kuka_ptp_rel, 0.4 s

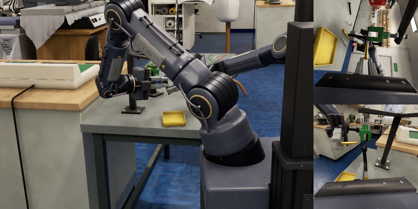R joints -23 87 13 37 49 58 67, 544 320 111, -21 93 -29, 96 26 13, 8. L joints 50 34 3 96 61 85 -54, 457 339 164, 50 -86 -10, 4 -9 99, 13. Torso joints 475. Camera -963 304 543, 95 4 -31, 3 -100 -3

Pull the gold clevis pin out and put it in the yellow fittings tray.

R: PTP_REL {A1 -2.66, A2 -3.78, A3 -7.18, A4 -0.58, A5 -8.29, A6 3.28, A7 0.67}
R: GRIP(0.0)
L: PTP_REL {A1 -6.36, A2 -3.96, A3 -2.77, A4 0.27, A5 -9.56, A6 -9.18, A7 2.68}
L: GRIP(0.1)
